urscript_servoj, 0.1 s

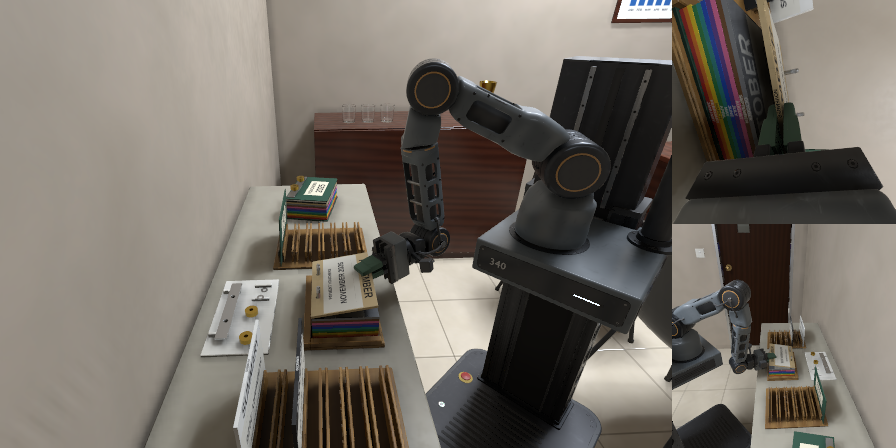R joints 55 57 134 139 90 -93, 386 -249 87, 96 -23 -15, 13 -11 99, 5. Torso joints 546. Base. Camera 908 212 569, -61 -64 -46, -72 70 -1
servoj([0.9567, 0.9893, 2.3451, 2.4307, 1.5652, -1.6187])
rq_move(242)
set_torso([0.546])
set_base([0.000, 0.000, 0.0000])

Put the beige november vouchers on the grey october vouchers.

servoj([0.9563, 0.9926, 2.3435, 2.4314, 1.5684, -1.6193])
rq_move(201)
